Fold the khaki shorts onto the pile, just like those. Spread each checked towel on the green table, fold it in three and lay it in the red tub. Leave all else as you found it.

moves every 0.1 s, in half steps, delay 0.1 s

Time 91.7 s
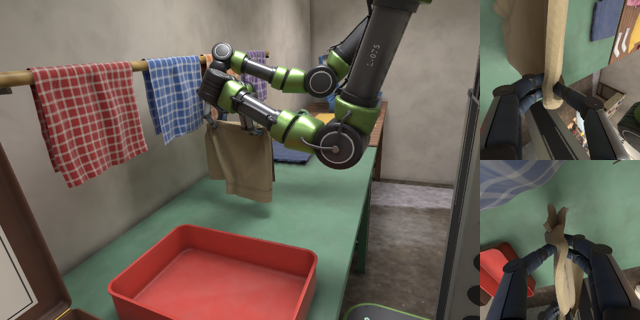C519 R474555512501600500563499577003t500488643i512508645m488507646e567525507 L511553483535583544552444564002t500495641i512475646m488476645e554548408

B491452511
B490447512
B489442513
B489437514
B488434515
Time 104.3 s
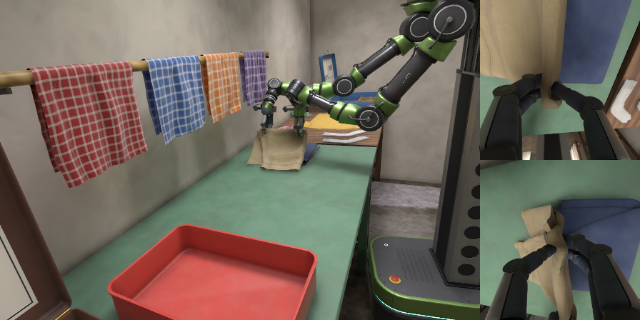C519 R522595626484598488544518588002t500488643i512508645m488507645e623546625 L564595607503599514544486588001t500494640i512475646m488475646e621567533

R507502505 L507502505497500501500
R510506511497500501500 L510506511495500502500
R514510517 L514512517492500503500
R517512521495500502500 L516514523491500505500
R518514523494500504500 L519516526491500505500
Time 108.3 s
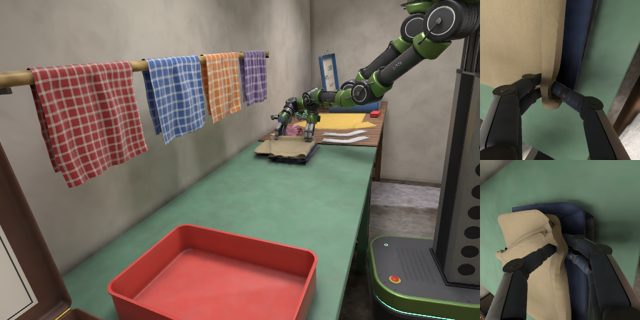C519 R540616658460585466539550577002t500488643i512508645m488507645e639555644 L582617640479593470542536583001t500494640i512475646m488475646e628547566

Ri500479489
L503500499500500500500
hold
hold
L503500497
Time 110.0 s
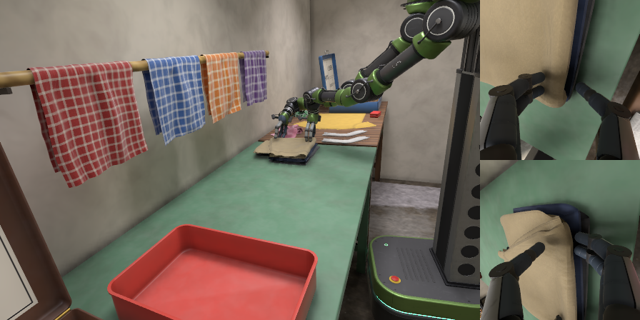C519 R541615660460585465539550577046t500468645i512531647m488531647e640555645 L583617641479593469542537583046t500533645i512469647m488469647e628546567

R505494502 L503494499t500499500
R505494502m500499500
L503496499
Rm500497500
hold
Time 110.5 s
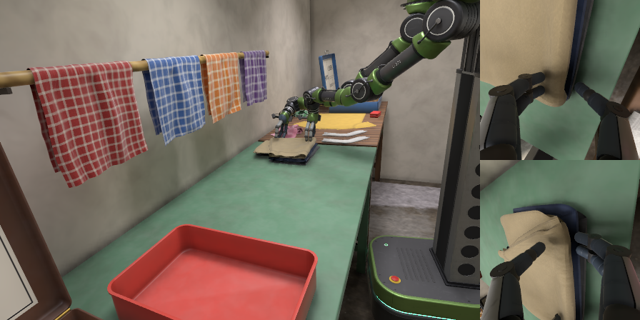C519 R542614661460585465539550577046t500468646i512530647m488532647e640555645 L583616641479593469542537583045t500532645i512469647m488469647e628546568

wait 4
R502496496
hold
R502496495
hold
hold
R502498496
hold
hold
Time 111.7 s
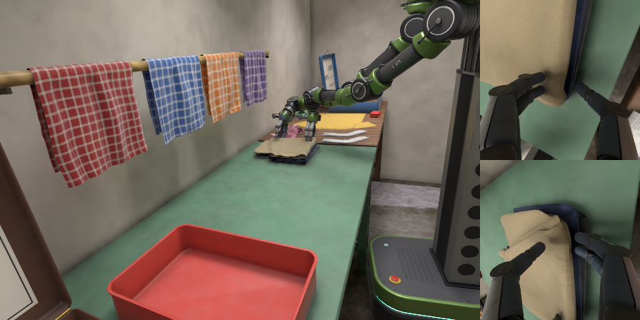C519 R542614660460585465539550577045t500468646i512530647m488531647e640555645 L583616641479593469542537583045t500532645i512469647m488469647e628546568

R503492499502500501500 L503492497501500503500
R506484501503500503500 L506484501503500503500
R507476503 L508476501505502504500
R509472504504500506500 L508472501505502504500
R507468503504500506500 L508470501504502506500
R509466504503500508500 L505468502506502507500
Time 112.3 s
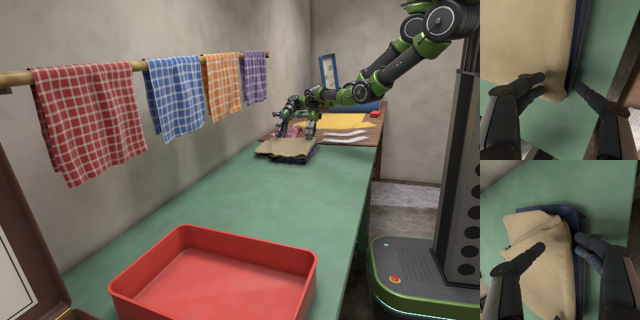C519 R542611661458584467538550578045t500468646i512530647m488531647e643558644 L584613642476593472542536583045t500532645i512469647m488469647e630549566

R510464502503500508500 L506466501506502507500
R510462502503500508500 L505464498508502508500
R508460501505500509500 L505460498508502508500
R509460500505500509500 L506458496508504508500
R510458498508500512500 L505458493510504511500
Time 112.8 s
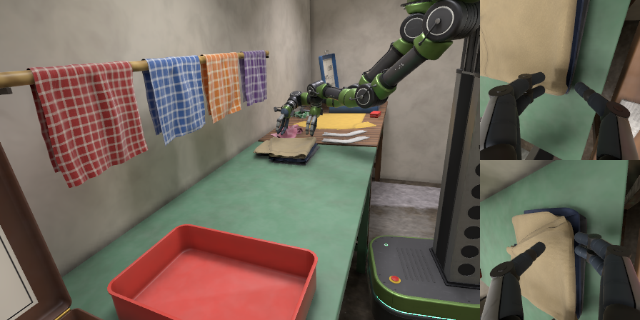C519 R544604662453583469536550579045t500468646i512530647m488531647e646561642 L585606643471593476541534584045t500532645i512469647m488469647e632553563

R509456495509500515500 L504456491513506515500
R510456491511498520500 L499456482516506518500
R511454490514498524500 L494452473519508522500
R515454487515498526500 L487450459520508524500
R515452487515500526500 L481450448522510525500
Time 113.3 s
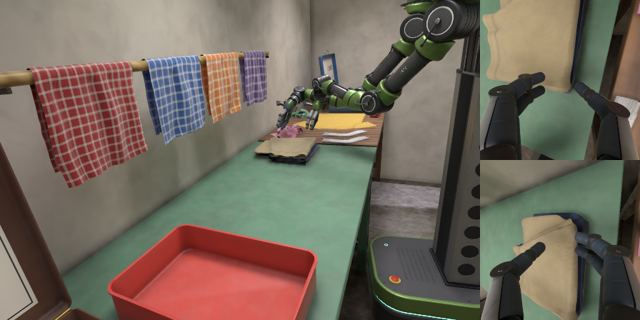C519 R545596662444579474529548583045t500468646i512530647m488531647e652567638 L584597640461591487541530586045t500532645i512469647m488469647e637561555

R516452483515500526500 L476448437524510526500
R516452483516498529500 L471448428524510526500
R520452480516498529500 L468448420525510528500
R520452480518498530500 L464448414525508528500
R520452478516500529500 L462448409525510528500
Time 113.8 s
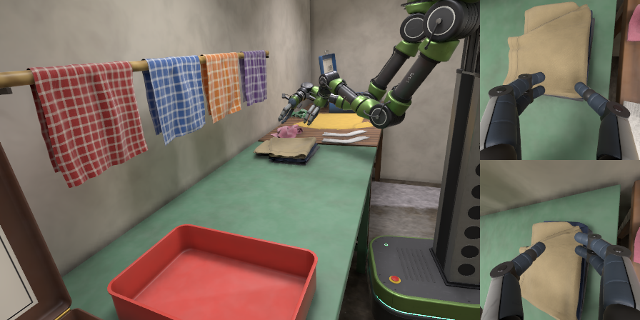C519 R548586659430569481520544588045t500468646i512530647m488531647e659572633 L578587628445583504543524587045t500532645i512469647m488469647e641573539

R520454478516500529500 L459448405525508528500
R517464481512500523500 L468460424519506522500
L482476453
R505490493 L494490480504502506500
hold
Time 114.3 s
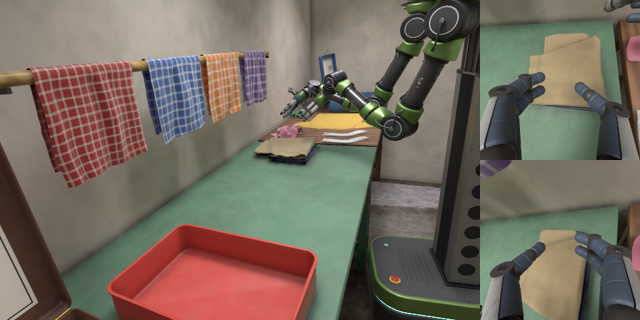C519 R551579656420559487513539591045t500468646i512530647m488531647e665576629 L572579614434573518544518588045t500532645i512469647m488469647e644578527

hold
L501498498
R502496496 L500496496
R506486492505498509500 L490486474506502507500
R513472486510498517500 L475474447515506515500
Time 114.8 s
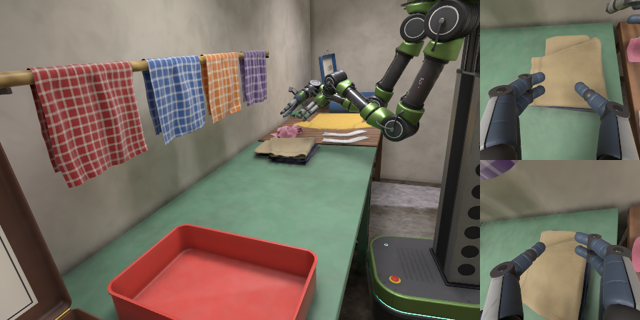C519 R551579656420558487513539591045t500468646i512530647m488531647e665576629 L571579614433572518544519588045t500532645i512469647m488469647e645578527

R520462480513498525500 L467464426521508522500
R522458475516498529500 L463458416525510527500
R522456475516498529500 L466456415524508526500
R522458475516498527500 L468456418524508526500
R522460475515498526500 L469458423523508523500
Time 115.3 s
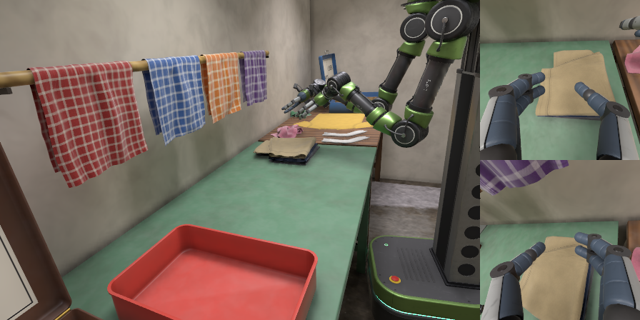C519 R554572653411545490506532595045t500468646i512530647m488531647e671579625 L565572600425559531547513587045t500532645i512469647m488469647e650582513

R522462475513498525500 L470460425521508522500
R523462473514498524500 L471462426521508522500
R525462474514500524500 L473462427521508522500
R526462472514500524500 L473464427521506522500
R524464471512500523500 L475464428519506522500
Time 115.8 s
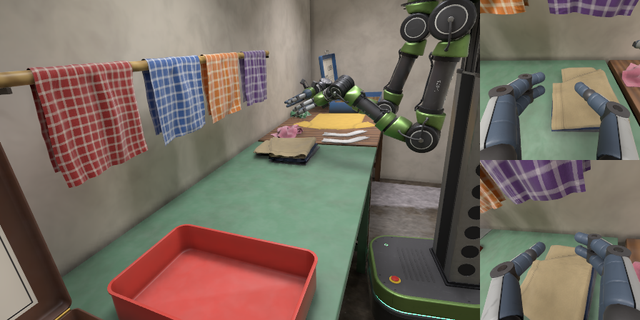C519 R558564648405531493501523597045t500468646i512530647m488531647e677581620 L559564586420541543550508586045t500532645i512469647m488469647e657584505

R524466471512498523500 L474466430519506522500
R524468471512498523500 L476468430517506521500
R524470471512500523500 L477470433517506521500
R524470471510500522500 L479472434517506521500
R524472471511500520500 L480472436517506521500
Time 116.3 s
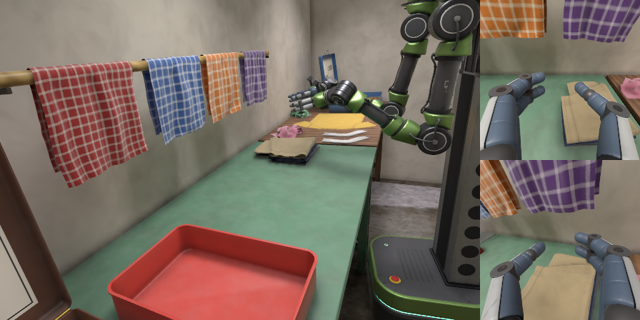C519 R562557643401516495498515599045t500468646i512530647m488531647e683583615 L553557573417524551553504584045t500532645i512469647m488469647e661584501

R524472471511498520500 L481472439518506519500
R523474473510498517500 L482474442516506518500
R521474472510498517500 L483476444516506518500
R520478474510500517500 L482480446515506515500
R520478474510500517500 L484480447515504515500
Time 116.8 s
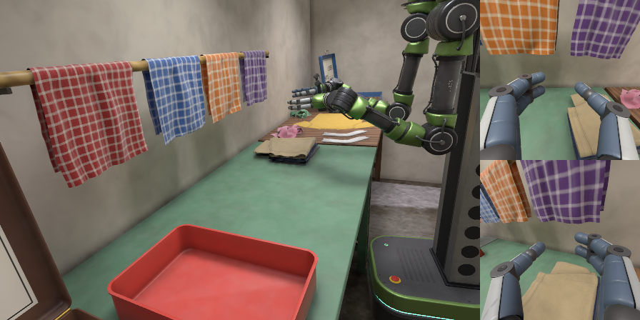C519 R567552637400504495495508600045t500468646i512530647m488531647e688583612 L550552562418508557557502582045t500532645i512469647m488469647e662584501

R519482476508500517500 L485482450513504515500
R519482478507500514500 L487484455511504514500
R518484479507500514500 L487484459510504511500
R515486480506498511500 L489486465510504511500
R513488486505498509500 L492490473
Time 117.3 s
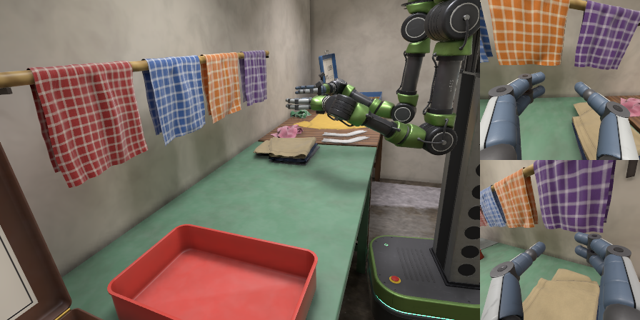C519 R570549633400494495495502600045t500468646i512530647m488531647e692584609 L546549553420495559560500580045t500532645i512469647m488469647e660584501

hold
hold
hold
L503498499
hold
hold
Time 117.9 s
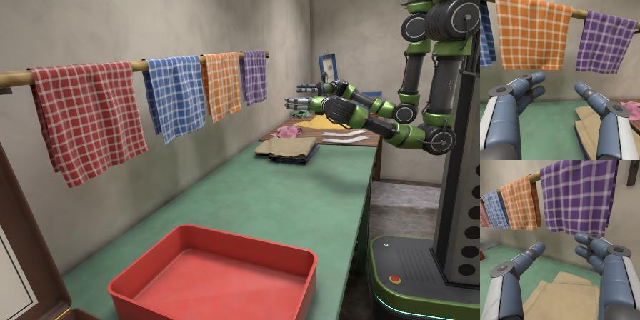C519 R571547632401491494494500600045t500468646i512530647m488531647e692584608 L546548550420492560560500580045t500532645i512469647m488469647e660584500

hold
hold
R502500501 L502498501
hold
R502500501
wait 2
R499502497506504501500t500493500i500507500m500506500 L501500503496496505500t500507500i500494500m500493500
R497504497512508503500t500488500i500513500m500512500 L500502504491494509500t500512500i500488500m500488500
R494506493518510504500t500489500 L500506509487490514500t500511500m500489500
R492506492523512503500i500507500 L500508511484488517500
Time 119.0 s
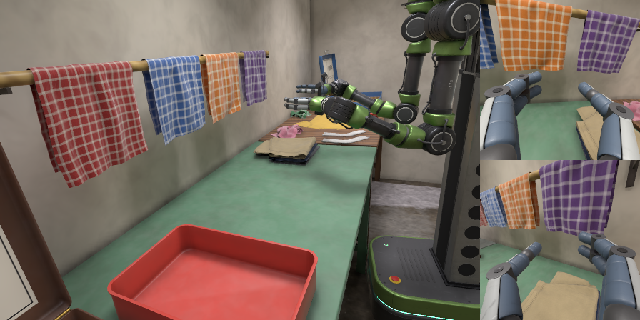C519 R570548631400491497497495600064t500459646i512540647m488540647e693584608 L545548551419491558558505581064t500541646i512460647m488460647e660584501

R492508492525512502500 L499508513481488518500
R491508491529514504500 L497508512478486519500
R489510491531516505500 L496510514478484521500
R489510491532516506500 L495510515478484521500
R488512488532518506500 L497512516475482522500
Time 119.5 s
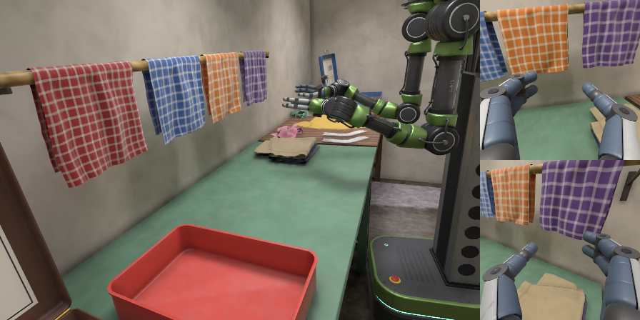C519 R568550630401488504507476597069t500456646i512543647m488542647e695584606 L544550553415488551548523585069t500544645i512457647m488458647e663584500

R487512490535518505500 L497512516474482524500
R488512488537520505500 L496512518473482525500
R487512490537520505500 L495512517473480527500
R485514489539520506500 L495514517471480526500
R485516489539520506500 L495514517471478526500
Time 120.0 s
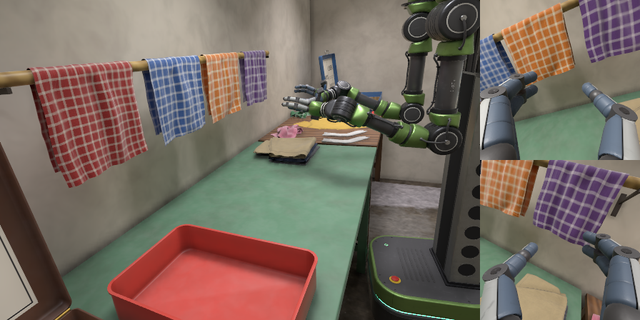C519 R565553628403482514521454586069t500456646i512543647m488542647e698584605 L543553557412481543531546583069t500544645i512457647m488458647e666584500

R483516488540522504500 L494516519471478526500
R484516486541522505500 L494514519470478528500
R484514486541522505500 L494514519468478527500
R485514489541522505500 L494514519467480529500
R485514489541522505500 L494516519468478527500
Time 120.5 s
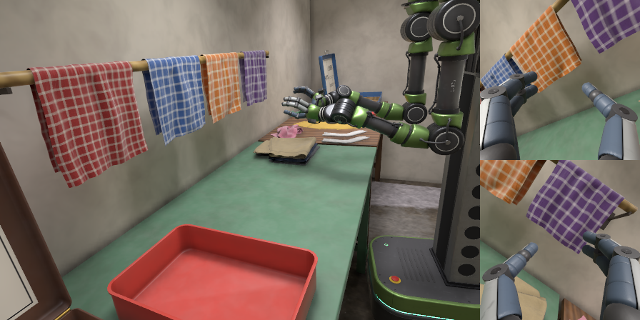C519 R561556626406473522534433566069t500456646i512543647m488542647e700584605 L541556560410473534508566574069t500544645i512457647m488458647e667584499

R483514488541522507500 L494516519470478528500
R484514486541522507500 L494514519470478528500
R483514488541520507500 L494514519470480528500
R485514489541520505500 L494512519470480528500
R485514489540520504500 L494514519471480526500
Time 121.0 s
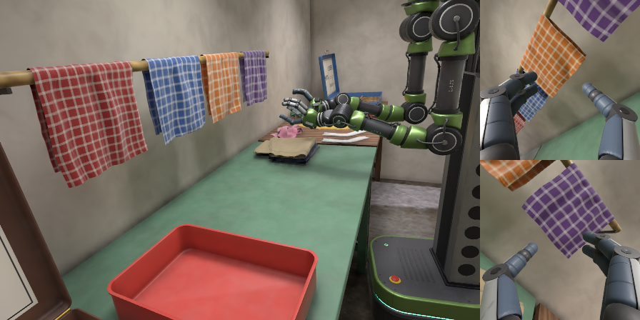C519 R558559625411462526546420539069t500456646i512543647m488542647e699584605 L539559564412462528484580558069t500544645i512457647m488458647e666584499

R485514489537520505500 L495514517471480526500
R485512489537520505500 L495512517473480525500
R487512490535518505500 L497512516473482525500
R487512490535518505500 L495512515474482524500
R489510491532516506500 L495510515475484522500
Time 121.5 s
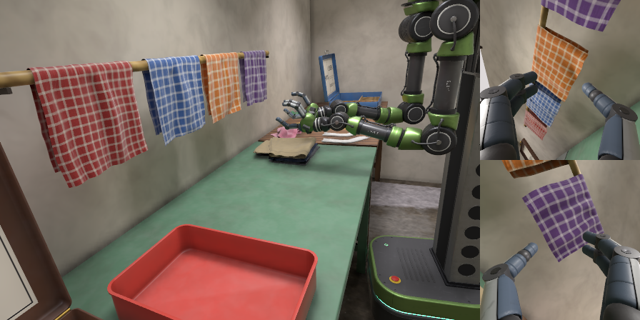C519 R555562623416453527552415512069t500456646i512543647m488542647e696584606 L538561567416452525464584539069t500544645i512457647m488458647e663584500

R489510491531516505500 L496510514478484521500
R489510491529516504500 L496508514480486520500
R491510491527514503500 L497508512480486520500
R492506494524512504500 L497508512481488518500
R493504495523510503500 L498506510485488515500
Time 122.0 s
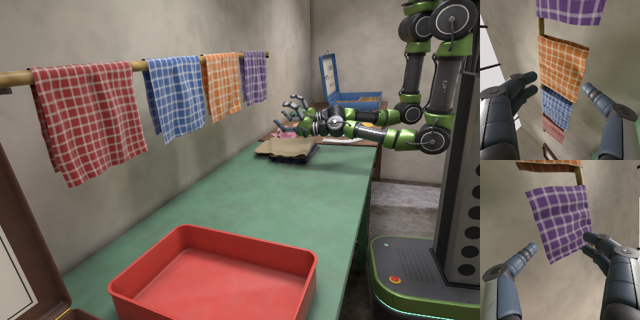C519 R552564621420445525554417490069t500456646i512543647m488542647e693584606 L536563570420444524449583523069t500544645i512457647m488458647e660584502

R495504496 L499504506489492510500
R498502495508504501500
hold
hold
hold
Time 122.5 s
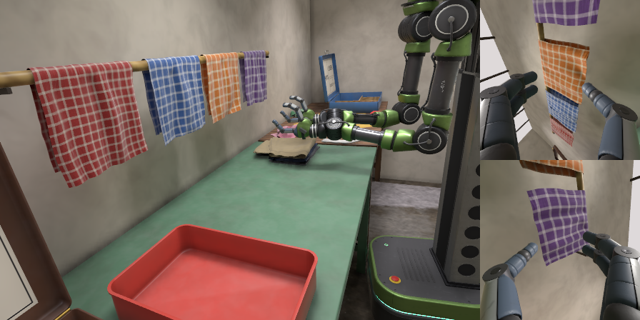C519 R551564620422443524555418483069t500456646i512543647m488542647e691584606 L536564570422442524445582517069t500544645i512457647m488458647e659584503

R502498501
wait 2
B501503499
B502510497
B505520494
B507531491
B510542487
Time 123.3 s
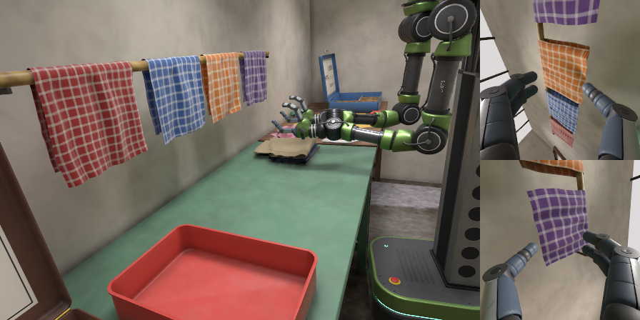C519 R550564619422443525555418483069t500456646i512543647m488542647e688584599 L534564569422442525445582517069t500544645i512457647m488458647e655584497

B512550485
B513557483
B514562481
B516565479
B517566479
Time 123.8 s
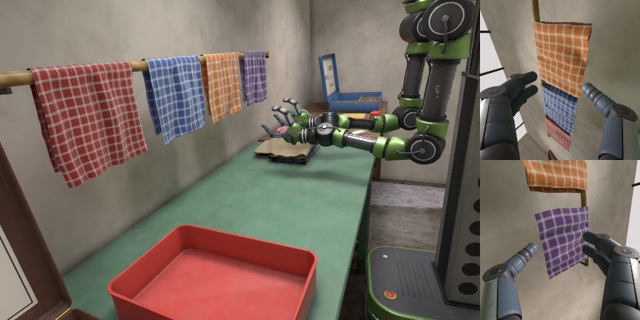C519 R539564601424443530553418479069t500456646i512543647m488542647e675584573 L520564552424442529446582521069t500544645i512457647m488458647e635584474

B516565480
B515563481
B514560482
B513554483
B511546485
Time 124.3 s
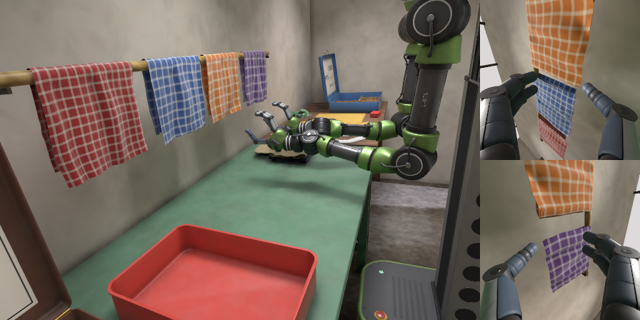C519 R525564583426443535552418475069t500456646i512543647m488542647e660584546 L502564535426442535448582525069t500544645i512457647m488458647e613584450

B509537488
B506528491
B504517495
hold
hold
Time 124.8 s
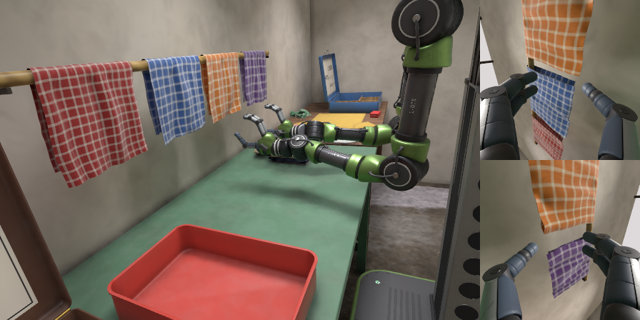C519 R518564575427443538551418473069t500456646i512543647m488542647e653584536 L494564528427442537449582527069t500544645i512457647m488458647e603584441

hold
hold
hold
R497498497 L497498497
R490492502 L490494502
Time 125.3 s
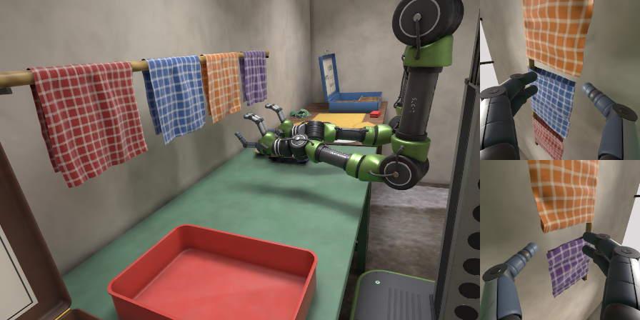C519 R518564576427443538551418474069t500456646i512543647m488542647e653584536 L494564529427442537449582527069t500544645i512457647m488458647e603584441

R483486510 L483488510
R469480515 L470484518
R461478520 L462480521
R454474521 L455478524
R449470521 L452476525
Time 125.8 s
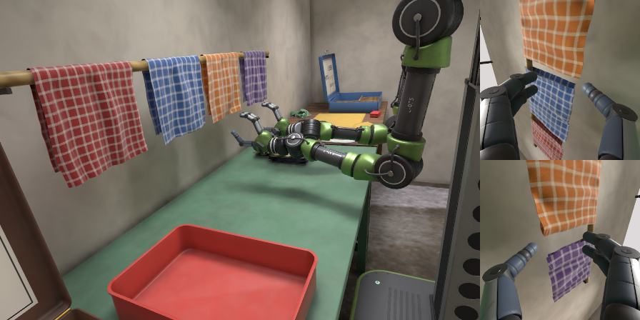C519 R513561578427443538551418474069t500456646i512543647m488542647e646583537 L489561532428442537449581527069t500544645i512457647m488458647e599583445

R449470521 L454476525
R451472522 L456476524
R458474521 L460478522
R464478517 L466482518
R476484509 L477488512
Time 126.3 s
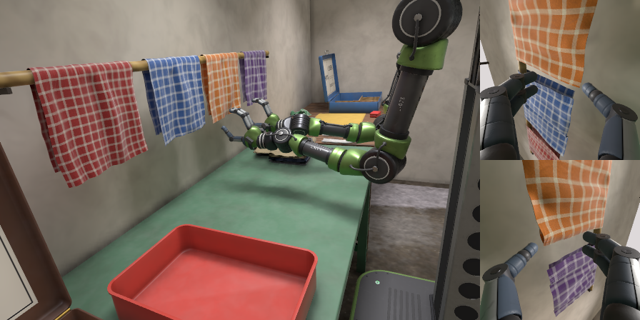C519 R503556582427442538551418473069t500456646i512543647m488542647e636581540 L480557536428442537449582527069t500544645i512457647m488458647e591582452

hold
R497494501
hold
hold
hold
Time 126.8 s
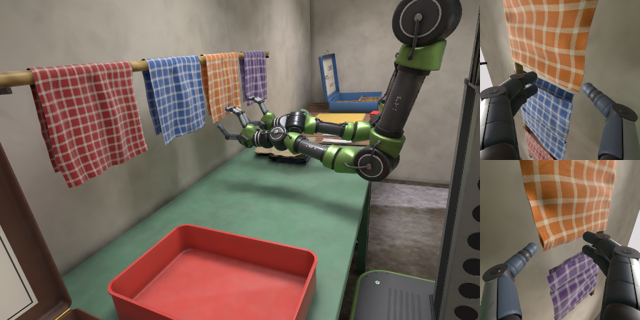C519 R501555583427443538551418474069t500456646i512543647m488542647e634581540 L478556538427442537449582527069t500544645i512457647m488458647e590581453

hold
hold
R503498499 L502498501
R504498500
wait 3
R494498504 L494500504
R488498508 L485500509498500499500
R478498514500498500500 L476500514
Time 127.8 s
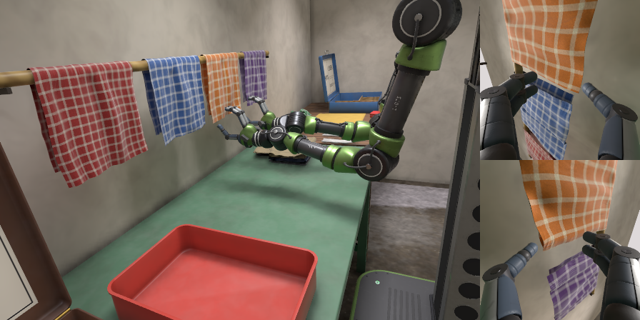C519 R500555584427443538551418474069t500456646i512543647m488542647e634581540 L477556538427442537449582527069t500544645i512457647m488458647e589581454

R473500516 L470500518
R470498519 L467500520
R470498519 L464498521501498498500
R473498516 L468498519
R476498514 L471498516
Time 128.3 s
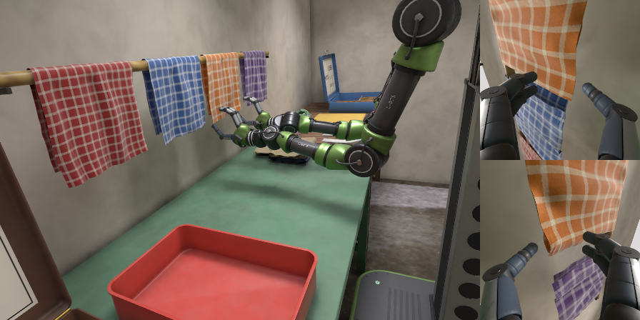C519 R494555588427443537551418474069t500456646i512543647m488542647e628579542 L470557542427443537449582526069t500544645i512457647m488458647e584578459

R485498509
hold
hold
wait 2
Rt500505500i500495500m500495500 Lt500495500i500505500m500505500
hold
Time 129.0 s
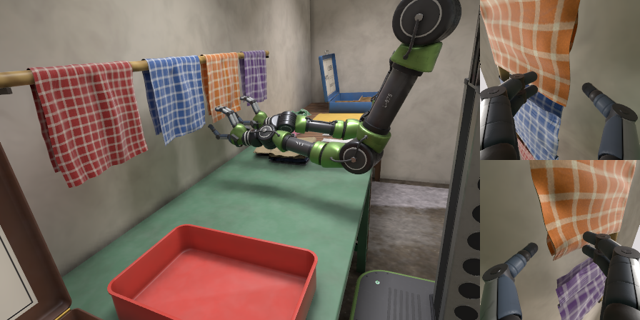C519 R492555589427443537551418474069t500456646i512543647m488542647e626578543 L467557544426443537449582526069t500544645i512458647m488458647e582578460

Rt500505500i500495500m500495500 Lt500495500i500505500m500505500
Rt500505500i500495500m500495500 Lt500495500i500505500m500505500
Rt500505500i500495500m500495500 Lt500495500i500505500m500505500
Rt500505500i500495500m500495500 Lt500495500i500505500m500505500
Rt500505500i500495500m500495500 Lt500495500i500505500m500505500
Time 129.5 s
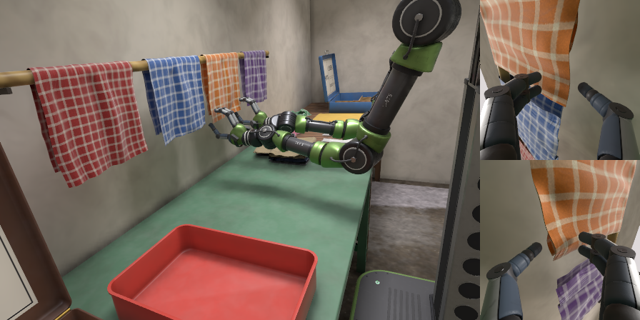C519 R492555589427443537551418474053t500464646i512535647m488535647e626578543 L467557544426443537449582526053t500536646i512465647m488465647e582578460

Rt500505500i500495500m500495500 Lt500495500i500505500m500505500
Rt500505500i500495500m500495500 Lt500495500i500505500m500505500
Rt500505500i500494500m500495500 Lt500495500i500505500m500505500
Rt500505500i500494500m500494500 Lt500495500i500505500m500505500
Rt500505500i500494500m500494500 Lt500495500i500506500m500505500
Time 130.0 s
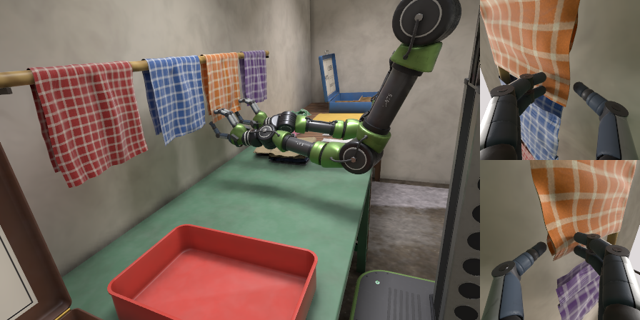C519 R492555589427443537551418474039t500472646i512527647m488527647e626578543 L467557544426443537449582526038t500528646i512472647m488472647e582578460

Rt500505500i500494500m500494500 Lt500495500i500505500m500505500
Rt500505500i500494500m500494500 Lt500495500i500505500m500505500
Rt500505500i500494500m500494500 Lt500495500i500505500m500505500
Rt500505500i500494500m500494500 Lt500495500i500505500m500505500
Rt500505500i500494500m500494500 Lt500495500i500506500m500505500
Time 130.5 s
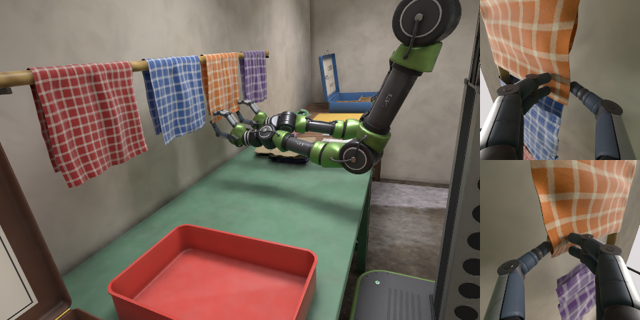C519 R492555589427443537551418474022t500479646i512519647m488519647e626578543 L467557544426443537449582526023t500520646i512480647m488480647e582578460

Rt500505500i500494500m500494500 Lt500495500i500506500m500505500
Rt500505500i500494500m500494500 Lt500495500i500506500m500505500
Rt500505500i500494500m500494500 Lt500495500i500506500m500505500
Rt500505500i500494500m500494500 Lt500495500i500506500m500505500
Rt500505500i500494500m500494500 Lt500495500i500506500m500505500
